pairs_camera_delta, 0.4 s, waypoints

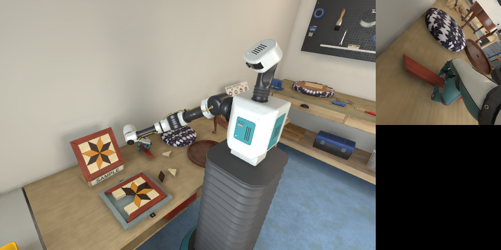R -310 180 1433, -7 87 48, 80 -24 55, 14, tips 17 26 106, 18 67 108, 7 44 69, -10 40 62, -21 40 55. Base. Camera 884, 7 -87 -48

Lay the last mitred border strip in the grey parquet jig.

position x=+11 y=-27 z=-37 rotation rx=+0.7 ry=-8.0 rz=-4.3 grip=-14 thumb thumb_x=+0 thumb_y=+6 thumb_z=-2 index index_x=+1 index_y=-6 index_z=-2 middle middle_x=+0 middle_y=+0 middle_z=-5 ring ring_x=+0 ring_y=+1 ring_z=-4 little little_x=+0 little_y=+1 little_z=-3 | base forward=+0 left=+0 turn_left=+0.1
